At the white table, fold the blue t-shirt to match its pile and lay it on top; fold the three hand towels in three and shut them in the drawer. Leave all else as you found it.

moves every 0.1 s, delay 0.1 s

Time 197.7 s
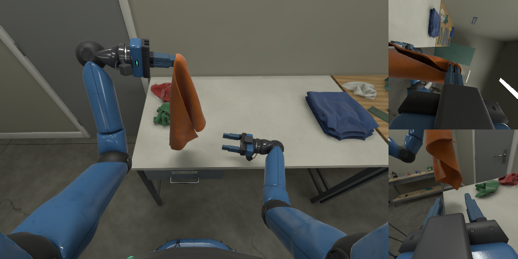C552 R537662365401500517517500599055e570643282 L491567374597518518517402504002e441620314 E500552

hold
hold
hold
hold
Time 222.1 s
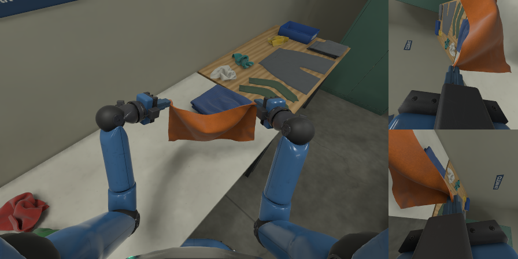C552 R564610375486540591495408540003e562647272 L478610375555541572475591467002e448645278 E500552

hold
hold
hold
hold
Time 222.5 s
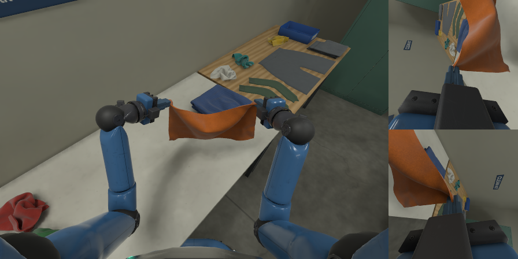C552 R564609375486540591495408540003e563647272 L478610375555541572475591468002e448645279 E500552

hold
hold
hold
hold
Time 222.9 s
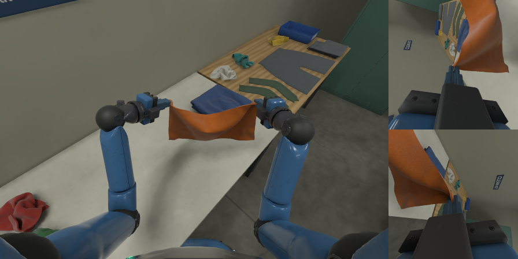C552 R564610375486540591495408540003e562647272 L478610375555541572475591468002e448645279 E500552

hold
hold
hold
hold
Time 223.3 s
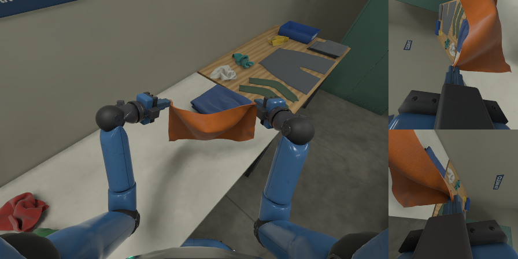C552 R564610375486540591495408540003e563647272 L478610375555541572475591468002e448645279 E500552

hold
hold
hold
hold
